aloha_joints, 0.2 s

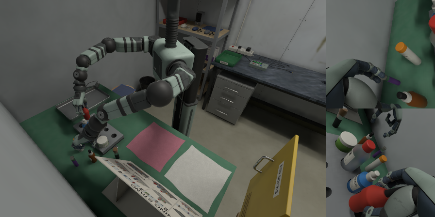R joints 94 12 84 65 50 -10 -94, 589 35 143, -1 0 -100, 47 88 -1, 32, tips 13 18 104, 20 63 105, 6 63 105, -9 36 47. L joints 121 45 36 93 26 0 -56, 592 285 134, 0 1 -100, -97 26 0, 52, tips 13 -8 104, 20 -72 105, 5 -72 105, -8 -34 55. Torso joints 744. Base. Camera 435 806 801, -30 -67 -68, -93 37 4
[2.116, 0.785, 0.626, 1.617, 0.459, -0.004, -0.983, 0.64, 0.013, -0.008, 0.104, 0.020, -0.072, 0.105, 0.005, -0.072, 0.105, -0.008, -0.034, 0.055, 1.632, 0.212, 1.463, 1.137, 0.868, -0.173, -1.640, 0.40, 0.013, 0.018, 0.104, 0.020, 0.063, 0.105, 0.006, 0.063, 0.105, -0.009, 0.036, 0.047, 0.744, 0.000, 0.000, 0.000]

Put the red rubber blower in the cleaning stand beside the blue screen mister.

[2.114, 0.785, 0.626, 1.614, 0.457, -0.006, -0.983, 0.64, 0.013, -0.007, 0.105, 0.020, -0.072, 0.105, 0.005, -0.072, 0.105, -0.008, -0.034, 0.055, 1.615, 0.080, 1.388, 0.847, 0.822, -0.278, -1.698, 0.22, 0.014, 0.026, 0.102, 0.019, 0.060, 0.105, 0.006, 0.059, 0.104, -0.009, 0.036, 0.048, 0.743, 0.000, 0.000, 0.000]
